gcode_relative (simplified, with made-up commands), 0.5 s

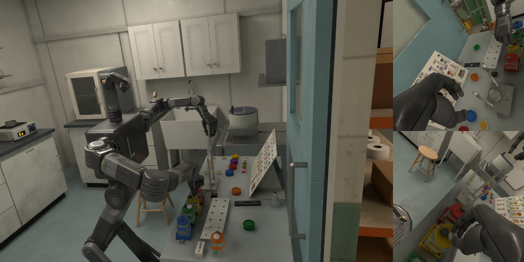R 328 44 118, -1 0 -100, -10 100 0, 4, tips 14 34 125, 24 54 126, 6 52 123, -10 40 61, -22 40 55. L 352 416 302, 0 -1 -100, -77 64 0, 27, tips 15 -26 125, 24 -67 125, 6 -68 125, -10 -40 66, -21 -39 60. Base. Camera 704 -1139 867, -25 91 -32, 97 23 -10

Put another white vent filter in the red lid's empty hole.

T1 G91 G1 X5.1 Y-7.9 Z18.8 A0.0 B0.0 C0.0 S43.3
T1 M100 (thumb) 1.2 -19.1 0.1
T1 M100 (index) -0.1 21.3 -0.1
T1 M100 (middle) 0.0 23.4 1.5
T1 M100 (ring) 0.1 -0.3 1.7
T1 M100 (little) -0.2 0.0 3.2
T2 G91 G1 X-0.3 Y-0.6 Z0.3 A0.0 B0.0 C0.0 S27.0
M100 (base) 0.1 0.3 0.0
